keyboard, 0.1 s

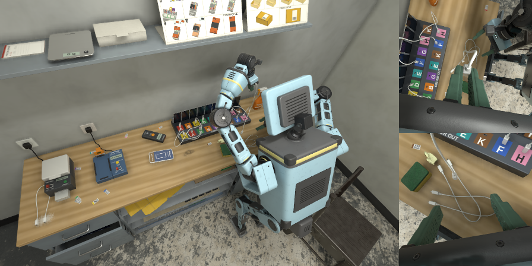R 485 1025 903, -46 86 21, 44 1 90, 77. L 347 728 922, 38 91 17, 42 -1 -91, 10. Base. Camera 2036, 5 78 62, 100 -6 0

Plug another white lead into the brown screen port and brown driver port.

R> a1 f1 w1 q1 L> x10
